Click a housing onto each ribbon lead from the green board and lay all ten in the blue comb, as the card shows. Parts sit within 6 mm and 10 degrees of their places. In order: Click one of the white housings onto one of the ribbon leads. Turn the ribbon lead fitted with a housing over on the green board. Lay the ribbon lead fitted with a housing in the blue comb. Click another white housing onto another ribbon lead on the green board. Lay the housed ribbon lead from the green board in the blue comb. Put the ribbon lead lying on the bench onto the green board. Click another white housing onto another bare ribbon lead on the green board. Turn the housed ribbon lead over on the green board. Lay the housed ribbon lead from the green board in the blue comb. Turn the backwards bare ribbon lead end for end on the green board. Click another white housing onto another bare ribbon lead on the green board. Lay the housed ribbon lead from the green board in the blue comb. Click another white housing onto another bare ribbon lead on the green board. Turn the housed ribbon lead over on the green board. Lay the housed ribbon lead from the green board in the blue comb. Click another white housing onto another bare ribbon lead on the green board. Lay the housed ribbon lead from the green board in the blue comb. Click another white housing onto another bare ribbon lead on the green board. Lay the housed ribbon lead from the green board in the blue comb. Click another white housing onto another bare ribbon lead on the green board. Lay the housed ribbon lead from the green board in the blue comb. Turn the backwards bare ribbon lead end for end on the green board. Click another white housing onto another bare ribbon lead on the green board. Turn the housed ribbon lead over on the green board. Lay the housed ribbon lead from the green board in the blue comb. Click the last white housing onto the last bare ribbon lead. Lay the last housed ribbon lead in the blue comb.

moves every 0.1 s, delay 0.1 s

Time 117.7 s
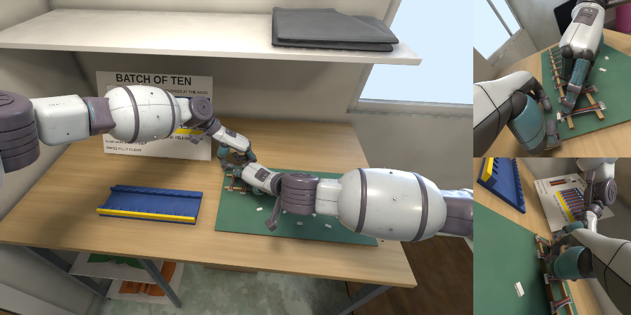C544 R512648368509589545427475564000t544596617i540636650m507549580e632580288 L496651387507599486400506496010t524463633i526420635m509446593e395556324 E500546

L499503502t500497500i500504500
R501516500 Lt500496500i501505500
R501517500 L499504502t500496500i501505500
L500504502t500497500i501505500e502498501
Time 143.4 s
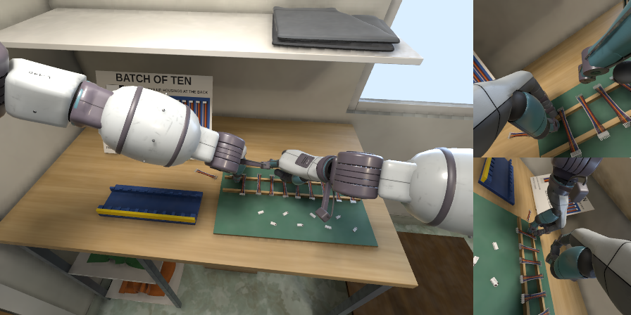C544 R538628361515590541426483565000t545596617i541636650m507549580e651559273 L495647375500600500493500400000t521455653i526434655m509446587e397532326 E500546

Lt505466485m500500496
L499506500
Li506531484m500500496
hold
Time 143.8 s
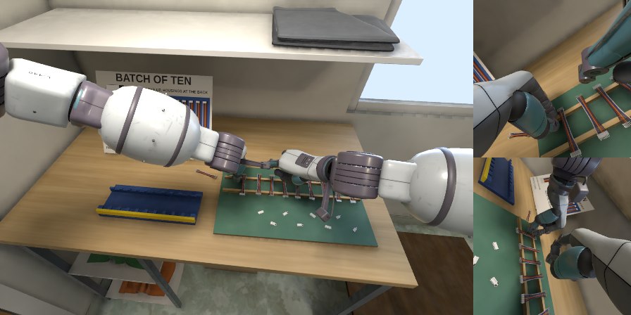C544 R538628361515590541426483565000t545596617i541636650m507549580e651559273 L495647375500600500493500400000t521455653i525434655m509446583e397532326 E500546

Lm500500497
Lm500499497
hold
hold
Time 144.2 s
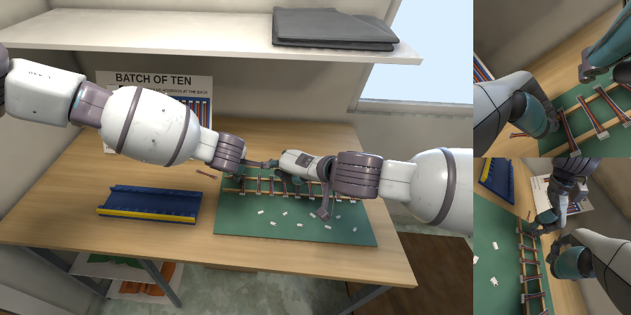C544 R538628361515590541426483565000t545596617i541636650m507549580e651559273 L495647375500600500493500400000t521455653i525434654m509445579e397532326 E500546

L500503500
L500500501e503496501
L500498501e503494501
L500496500
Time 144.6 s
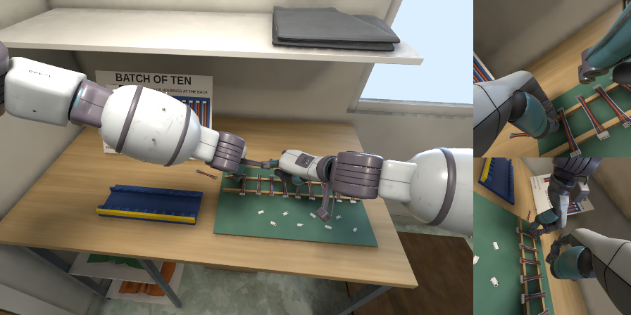C544 R538628360515590541426483565000t545596617i541636650m507549580e651559272 L495647374500600500493500400000t521455653i525433655m509445579e397531326 E500546

L500494499
L500492500
L500493500
L500495500
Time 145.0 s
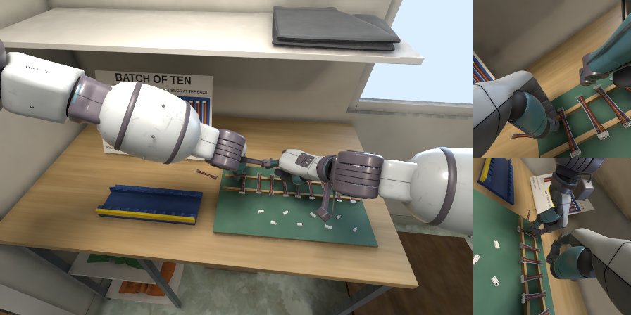C544 R538628360515590541426483565000t545596617i541636650m507549580e651559272 L495644374500600500493500400000t521455653i525433655m509445579e397530326 E500546

L500497500
hold
hold
L499498496500499500500
L497498492500498500500
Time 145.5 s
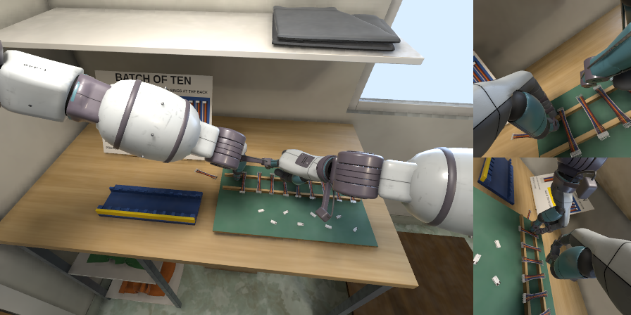C544 R538628360515590541426483565000t545596617i541636650m507549580e651559272 L495644374500600500493500400000t521455653i525433655m509445579e397529325 E500546

L497498487500497500500
L497499485500496500500e498501499
L497499483500496500500e498500499
L497499483500496500500e498501499
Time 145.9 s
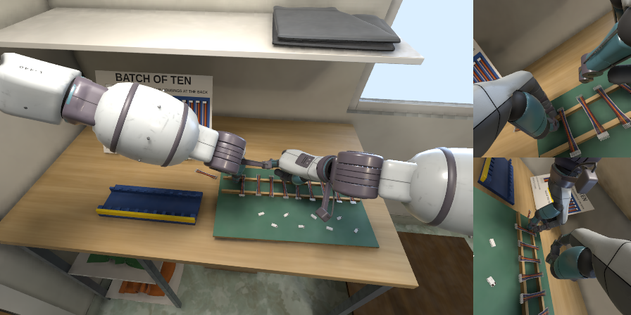C544 R538629360515590541426483565000t545596617i541636650m507549580e651559272 L494643369500600500499500400000t521454653i525433655m509445579e395530325 E500546

L497500483500496500500e498502499
L498500484500496500500e500501500
L498499486500496500500
L499500488t506466485m500499500
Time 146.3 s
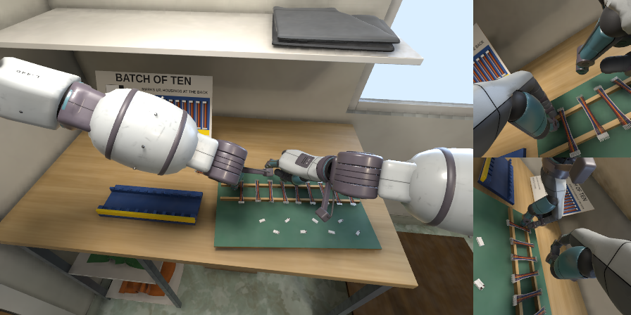C544 R538629360515590541426483565000t545596617i541636650m507549580e651559272 L493644363500600501505501400000t521454653i525433655m509445579e395531325 E500546

L500499494500499500500
L500499498
hold
hold
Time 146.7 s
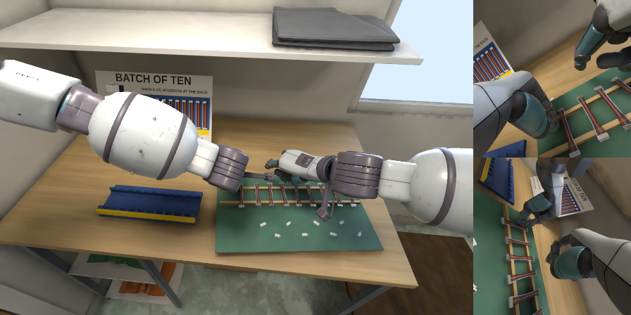C544 R538629360515590541426483565000t545596617i541636650m507549580e651559272 L493644361500600501507501400000t521454653i525433655m509444579e395531325 E500546

L500502499
L500504499
L500506500
L500506500
L500505500
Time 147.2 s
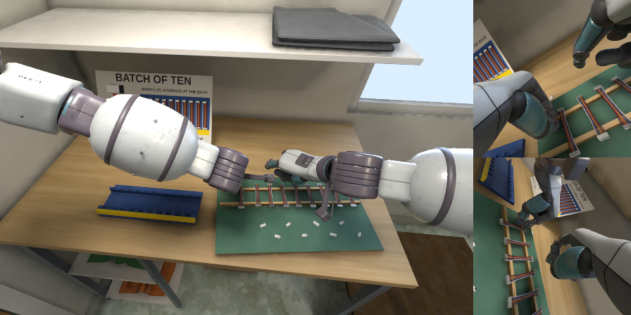C544 R538629360515590541426483565000t545596617i541636650m507549580e651559272 L493646361500600500507500400000t521454653i525433655m509444579e395533325 E500546

L500504500
L500503500e503500501
L500502500
hold
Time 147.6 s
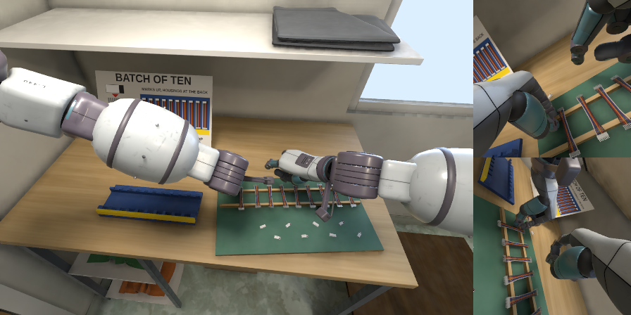C544 R538629360515590541426483565000t545596617i541636650m507549580e651559272 L493648361500600501507501400000t521455653i525433655m509444579e395534325 E500546

L500500500
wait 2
L500501500t503482494i503516494
Lt499500500i500501500
Lt500501500i500499500
hold
Lt501500499i500500499
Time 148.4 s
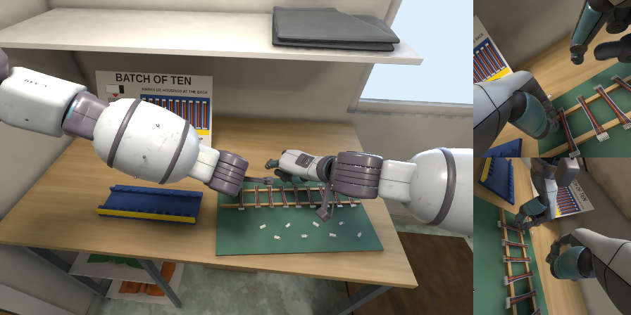C544 R538629360515590541426483565000t545596617i541636650m507549580e651559272 L493648361500600501506501400000t520456653i525431655m509444579e395534325 E500546

Lt501501500i500499500
Lt500504500i499495500m500500501
Lt501507500i499490500m500499504
Lt501508500i498489499m500502508
